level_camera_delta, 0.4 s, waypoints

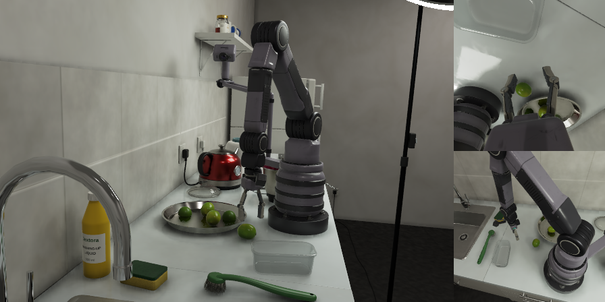R 77 340 1028, 1 100 1, -90 1 -44, 49. Camera 457, 1 16 99, 100 -3 0

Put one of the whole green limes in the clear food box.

R492505560505447492520
